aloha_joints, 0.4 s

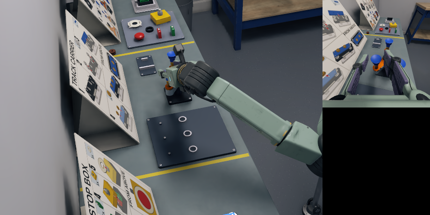R joints -59 83 67 105 56 62 38, 741 -129 145, 16 -87 -47, -98 -18 -1, 42. Torso joints 584. Camera 929 915 923, -11 -75 -66, -97 21 -8
[-1.023, 1.454, 1.172, 1.825, 0.974, 1.076, 0.655, 0.35, 0.584]

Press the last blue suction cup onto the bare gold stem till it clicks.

[-1.080, 1.473, 1.100, 1.787, 0.902, 1.180, 0.685, 0.35, 0.584]
